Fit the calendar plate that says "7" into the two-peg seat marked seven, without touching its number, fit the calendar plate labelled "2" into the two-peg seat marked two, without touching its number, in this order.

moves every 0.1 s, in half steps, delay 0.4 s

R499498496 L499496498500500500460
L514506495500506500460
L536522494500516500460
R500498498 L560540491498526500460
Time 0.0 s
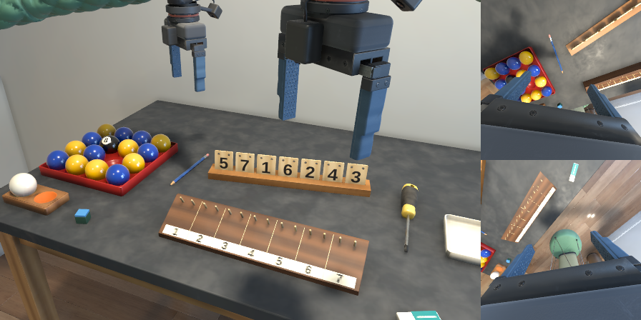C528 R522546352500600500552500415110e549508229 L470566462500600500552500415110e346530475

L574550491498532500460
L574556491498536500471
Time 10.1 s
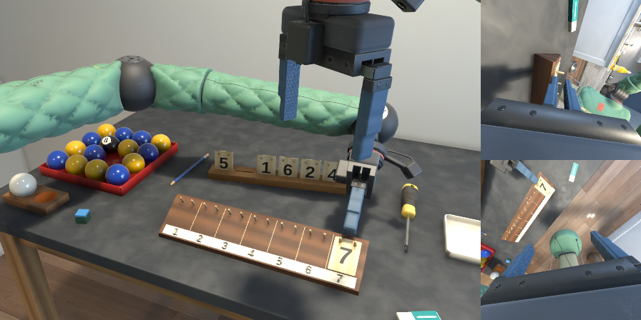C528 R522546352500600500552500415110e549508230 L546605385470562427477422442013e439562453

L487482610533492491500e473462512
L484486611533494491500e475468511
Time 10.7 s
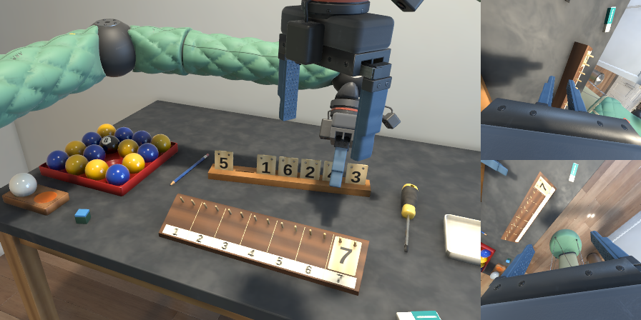C528 R522546352500600500552500415110e549508230 L544599412483586452476449417025e429545459

L487508589535492490500e485484505
L489516575535492490500e489490504
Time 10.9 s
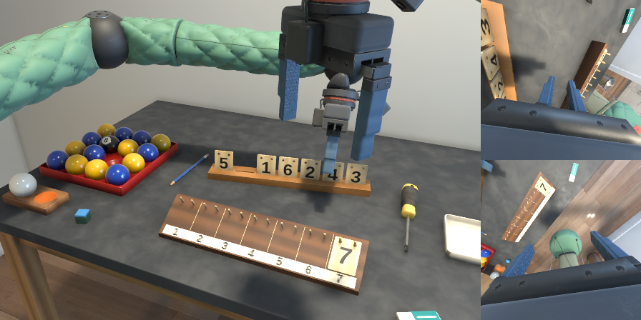C528 R522546352500600500552500415110e549508230 L543598424487592462476460411025e425541461

L493522548526496494500
L496520526514498495500
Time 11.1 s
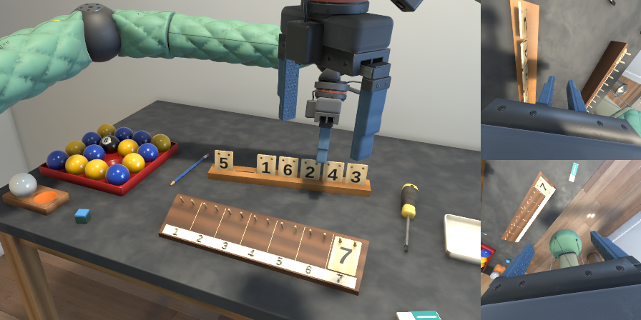C528 R522546352500600500552500415110e549508230 L542598435492596473477472407025e421538462

L498516510
L498504501502500500500
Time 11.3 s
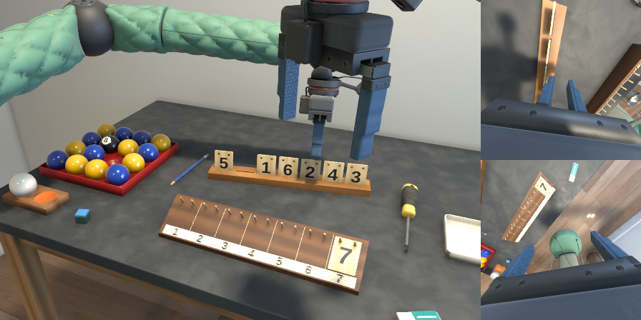C528 R522546352500600500552500415110e549508230 L541600445496599485479485403025e417535464

L499496498502500500500
hold
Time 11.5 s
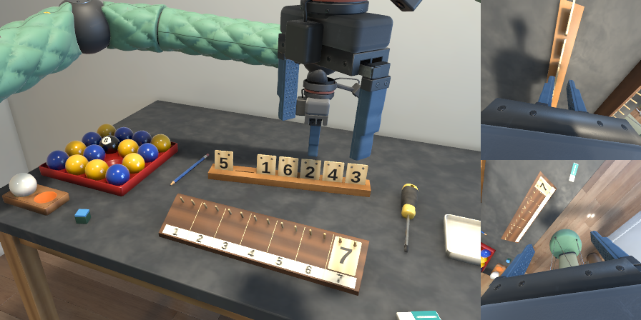C528 R522546352500600500552500415110e549508230 L541602449498600493480493402025e415534464

L499498496
L501506496
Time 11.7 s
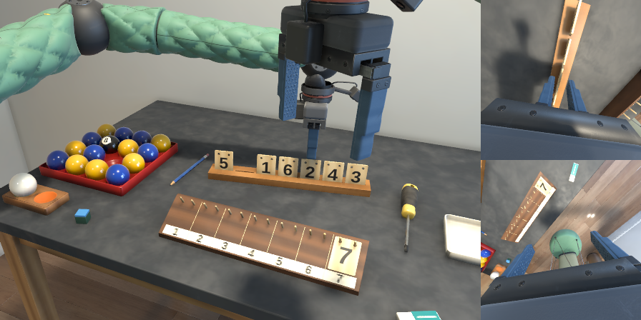C528 R522546352500600500552500415110e549508230 L540604450499600494480494402025e414535465

L501514494
L499516496502500500500
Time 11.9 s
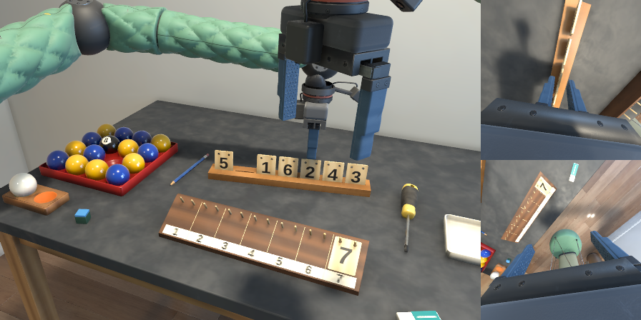C528 R522546352500600500552500415110e549508230 L540604450499600495480494402025e415534465

L499512496
L499506498
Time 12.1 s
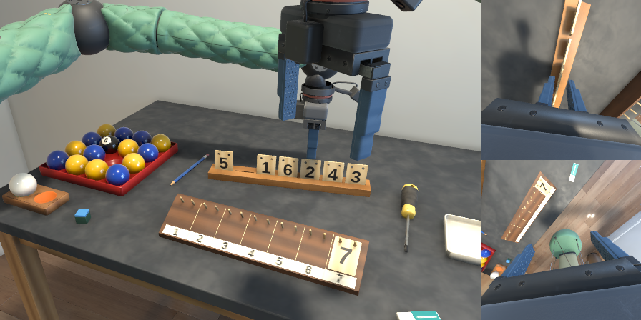C528 R522546352500600500552500415110e549508230 L540604450499600495480495402025e415534465

hold
L499498498
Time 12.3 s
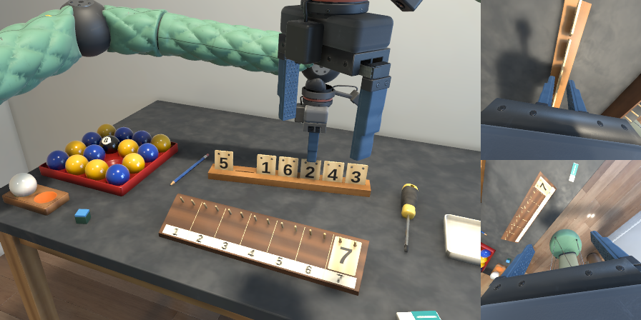C528 R522546352500600500552500415110e549508230 L541606450499600495480495402025e415535465

L499498498500500498476
hold
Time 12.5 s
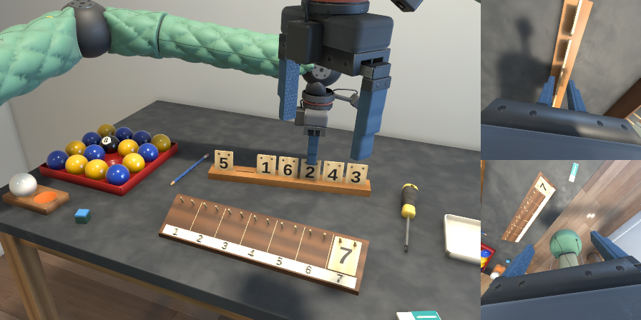C528 R522546352500600500552500415110e549508230 L541608450499600495480495402025e415536465

L498496500500500500500
hold
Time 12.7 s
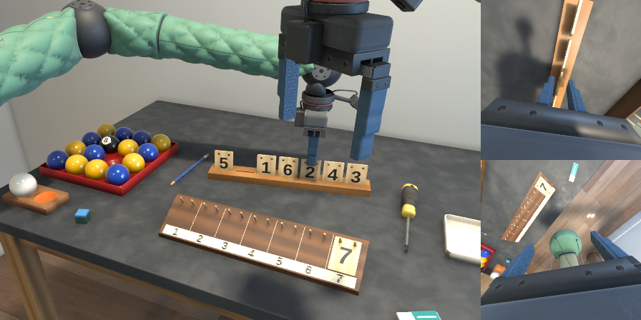C528 R522546352500600500552500415110e549508230 L541608450499600495480495402025e415536465

hold
hold
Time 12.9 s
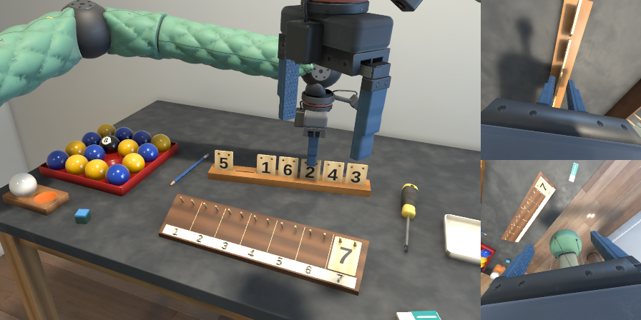C528 R522546352500600500552500415110e549508230 L541608450500600496480495402013e415536465

hold
L499496498
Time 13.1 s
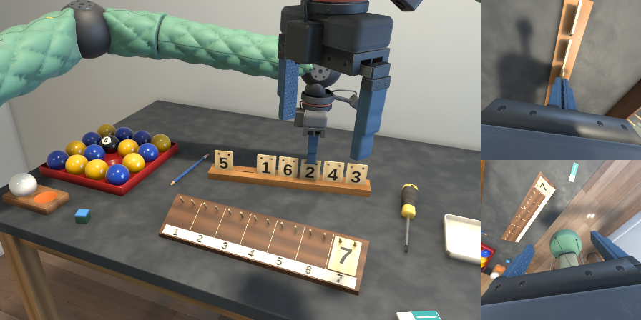C528 R522546352500600500552500415110e549508230 L541608450499600495480495402002e415536465

L499496496
hold
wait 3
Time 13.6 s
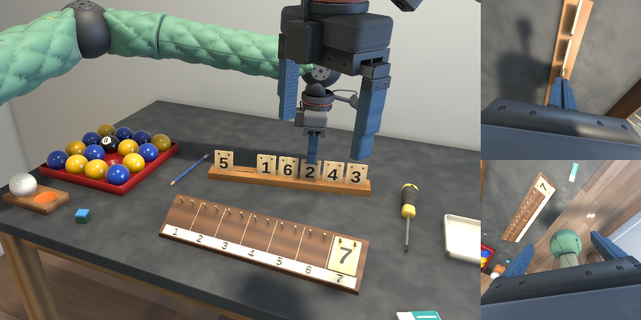C528 R522546352500600500552500415110e549508230 L541608450499600495480495402003e415536465

L498486500
L498472500498500501500e514498493
L495456497491500502500e514494493
L486444491485502505500e507496496
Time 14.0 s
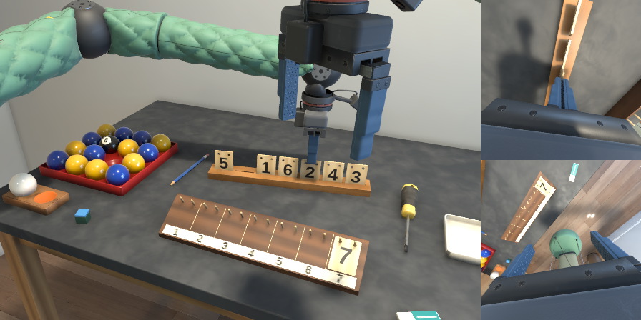C528 R522546352500600500552500415110e549508230 L541608449499600496480495402003e415536465

L467442476474506506500e495504503
L448448457467508509500
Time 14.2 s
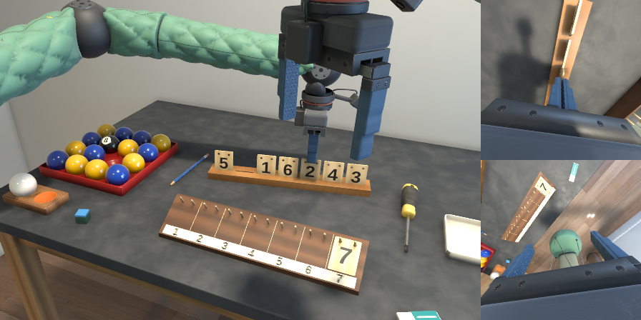C528 R522546352500600500552500415110e549508230 L540607450499600495480495402003e415536465

L431458443465508510500
L417466431462508512500e463524518
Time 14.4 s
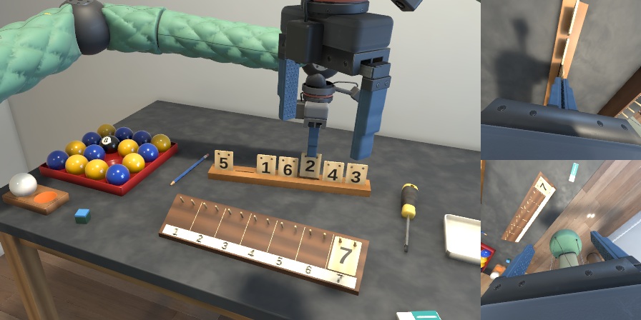C528 R522546352500600500552500415110e549508230 L540602449498600492480491402003e415534465

L411476426464508512500e459526519
L406484420464508512500e454532520
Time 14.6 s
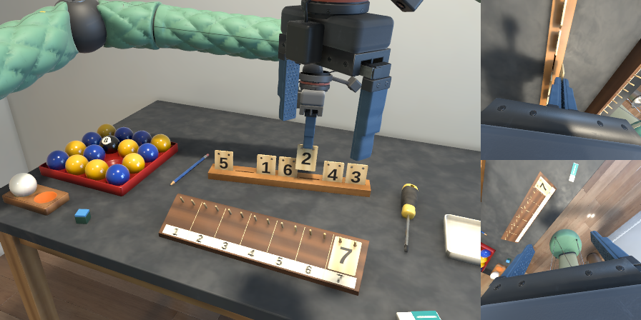C528 R522546352500600500552500415110e549508230 L536597447495598482478481404003e413533465

L408494421467506511500e457538519
L410502421467506511500e453540518
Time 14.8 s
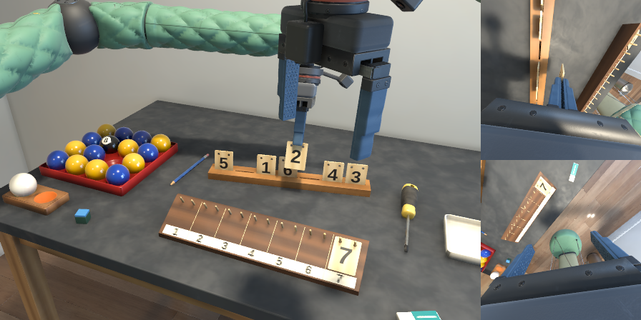C528 R522546352500600500552500415110e549508230 L529593441491595470476469408003e408535468

L410510421465508510500e459544515
L411518424465508510500e462548514
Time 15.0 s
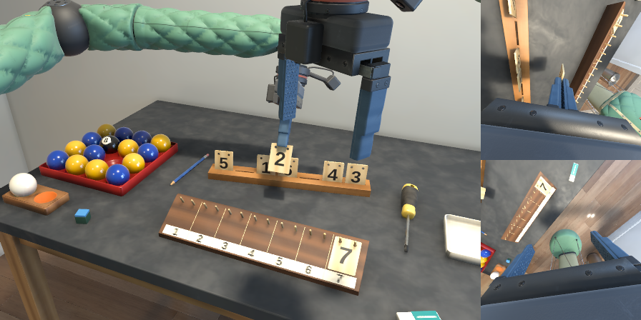C528 R522546352500600500552500415110e549508230 L519591433486590459475457413003e402536470

L416530427464508512500e464554512
L429536436465506510500e475556509
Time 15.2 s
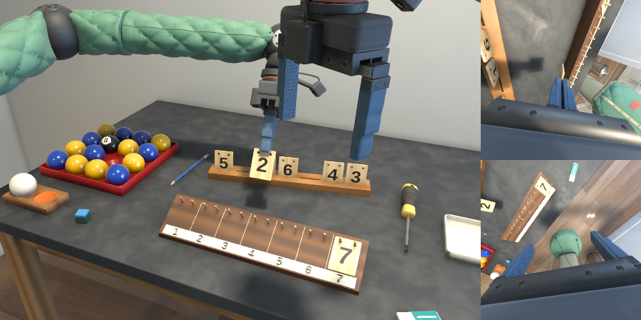C528 R522546352500600500552500415110e549508230 L510590425482584450475447419003e396539472

L446544450471506510500e488554506
L463544467482504506500e500542502
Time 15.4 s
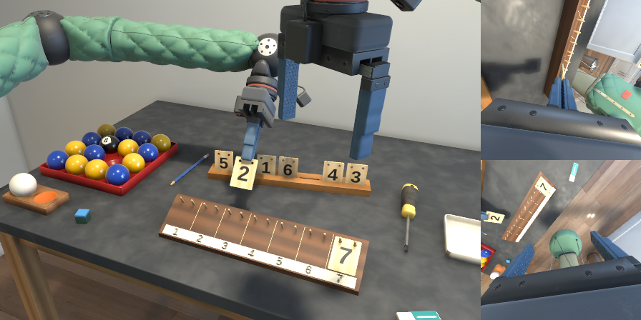C528 R522546352500600500552500415110e549508230 L500592418478577440475436427003e390543474

L478538480491502504500e504528501
R499498496 L490528489
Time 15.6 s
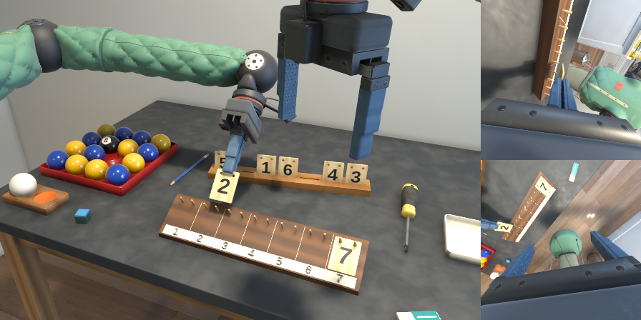C528 R522546352500600500552500415110e549508230 L492595411473568432476427436003e384548476

L497512495
hold
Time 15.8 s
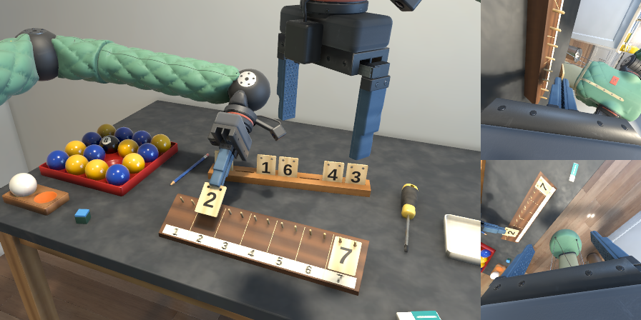C528 R522546352500600500552500415110e549508230 L487600407470561426477420444003e381553477

hold
hold
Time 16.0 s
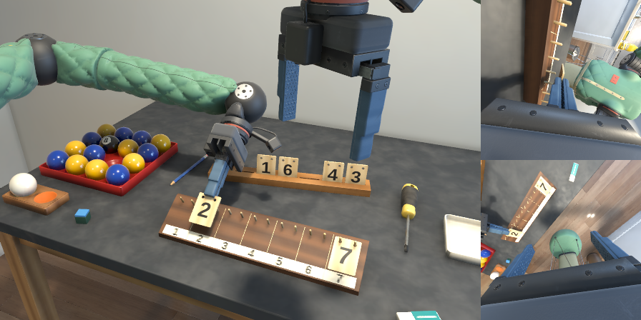C528 R522546352500600500552500415110e549508230 L485604405469558425478419446003e380555477

hold
hold
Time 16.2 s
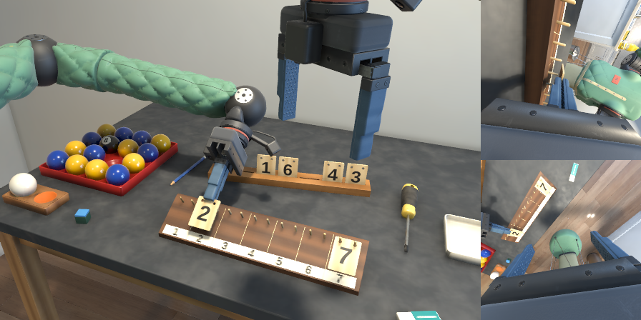C528 R522546352500600500552500415110e549507229 L485605405469558425478419446003e380556477

L501498496
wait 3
L499500498
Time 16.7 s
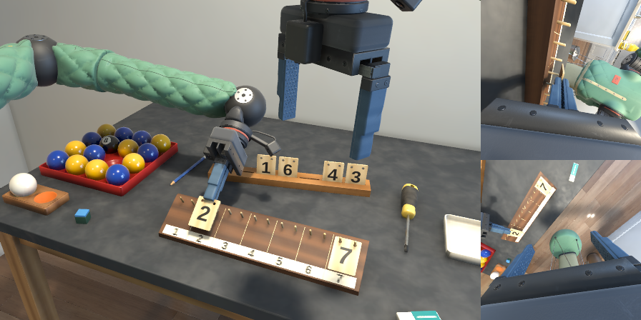C528 R522546352500600500552500415110e549507230 L485605405469558425478419446003e380556477

L500502500498500500500
L500504502
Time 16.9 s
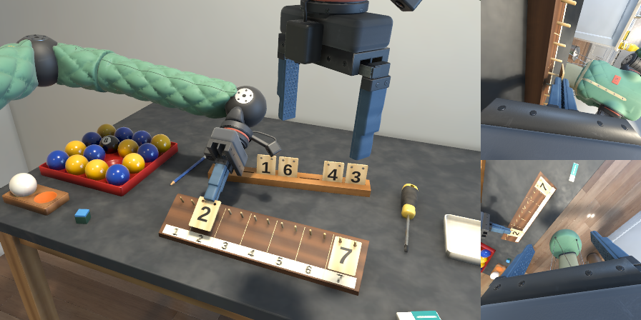C528 R522546352500600500552500415110e549507230 L485605405469558425478419446003e381556477

L500504502
L501504502
L502504500
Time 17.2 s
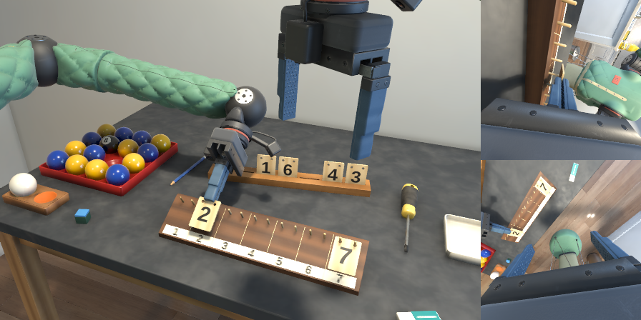C528 R522546352500600500552500415110e549507230 L485606405469558425478419446003e381556477

L500502500
hold
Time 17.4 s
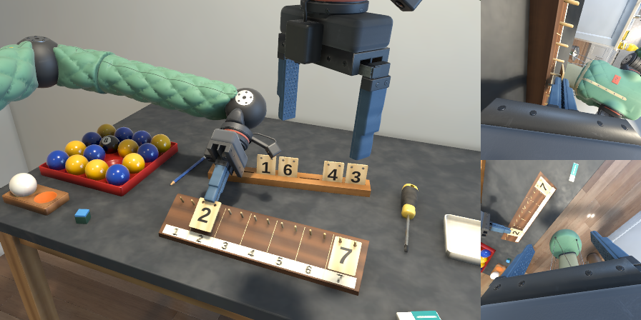C528 R522546352500600500552500415110e549507230 L485606406469558424478418447003e380557477

hold
hold
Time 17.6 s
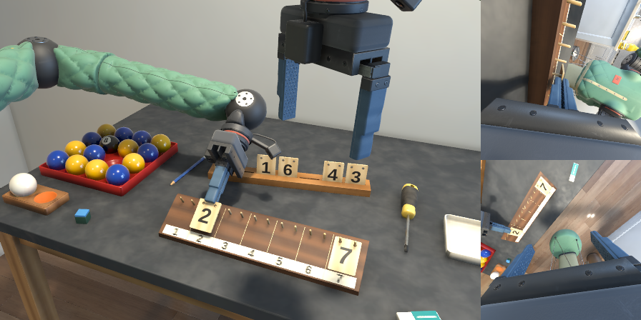C528 R522546352500600500552500415110e549507230 L486607406469558424478418447003e380557477

L501496496500500498510
hold
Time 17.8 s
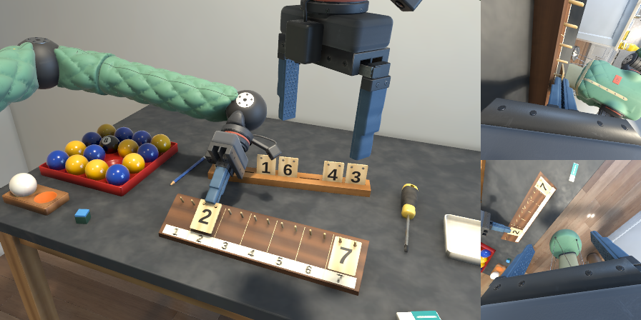C528 R522546352500600500552500415110e549507230 L485608406469558425478418447003e381558477

hold
L499498498
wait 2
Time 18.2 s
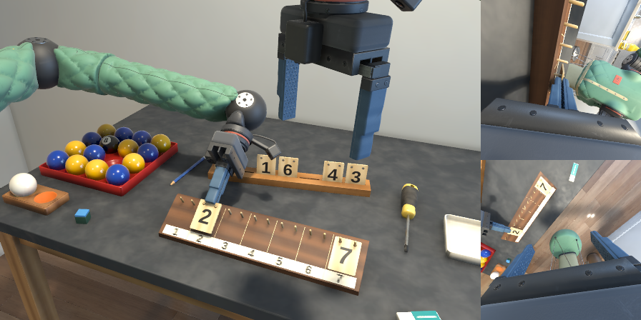C528 R522546352500600500552500415110e549507230 L486608406469558425477418447003e381558477

L500494500
L503490507
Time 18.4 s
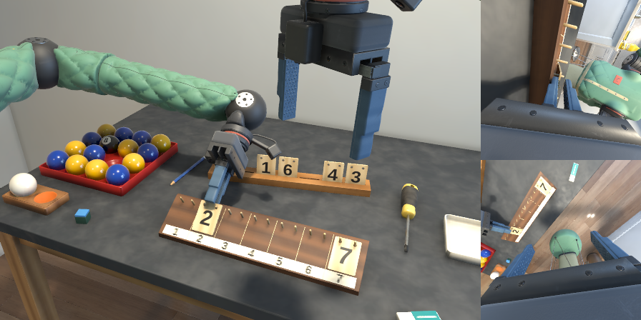C528 R522546352500600500552500415110e549507230 L486608406469558425477419447013e380558477

L506476512
L507460514
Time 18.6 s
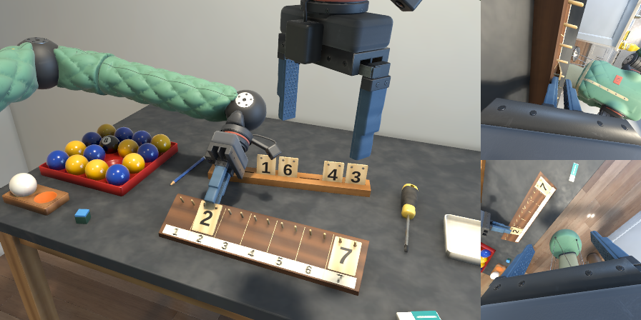C528 R522546352500600500552500415110e549507230 L486608406469558425477419447012e380558477

Re504508511 L505438514500500500540e513478499
L504418511e509468498
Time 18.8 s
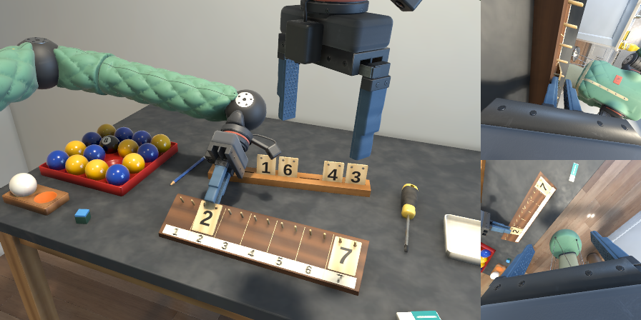C528 R522546352500600500552500415110e549507230 L486607407469558425477419447013e380558477

L502404509e513470497
L503406505e513474497
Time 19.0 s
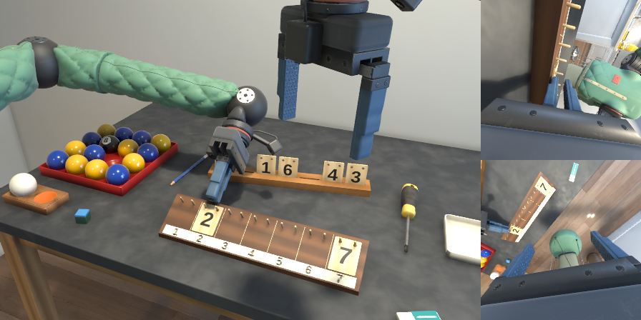C528 R522546352500600500552500415110e549507230 L486605408469558424477419447013e380557477

L503416503e513476497
L502436500e513482497
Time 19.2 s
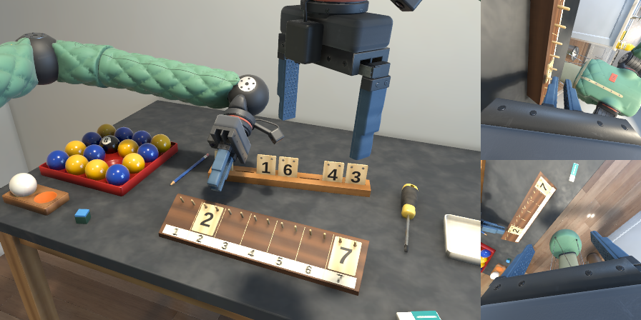C528 R522546352500600500552500415110e549507230 L487598410470558424477418447022e380555477

L500456500e513486497
L499478498e515494497
